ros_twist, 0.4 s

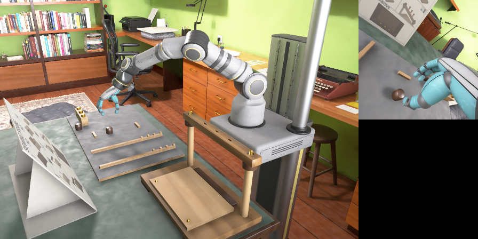R 523 -344 122, -1 -1 -100, 96 -29 -1, 45, tips 12 10 105, 21 67 106, 6 68 105. Base. Camera 828 815 620, -44 -79 -42, -87 49 0

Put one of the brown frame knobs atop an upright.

twist: {linear: {x: 0.004, y: -0.011, z: -0.070}, angular: {x: 0.01, y: -0.01, z: -0.02}}
gripper: {position: 0.045}
thumb: {thumb_x: 0.000, thumb_y: 0.000, thumb_z: 0.000}
index: {index_x: 0.000, index_y: 0.000, index_z: 0.000}
middle: {middle_x: 0.000, middle_y: 0.000, middle_z: 0.000}
cmd_vel: {linear: {x: 0.000, y: 0.000}, angular: {z: 0.000}}
